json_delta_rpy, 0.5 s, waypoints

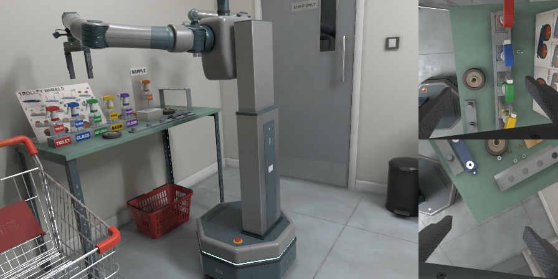R 511 -328 1217, 0 0 -100, 79 -61 0, 125. L 555 534 1162, 1 0 -100, 100 8 1, 128. Base. Camera -887 1410 1222, 59 -76 -26, -80 -60 -8

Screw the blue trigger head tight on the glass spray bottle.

{"right": {"position": {"x": 0.4, "y": 0.0, "z": -0.3}, "rotation": {"roll": 0.1, "pitch": 0.0, "yaw": 0.0}}, "left": {"position": {"x": -26.5, "y": -16.8, "z": 15.5}, "rotation": {"roll": -0.1, "pitch": 0.7, "yaw": 0.0}}}
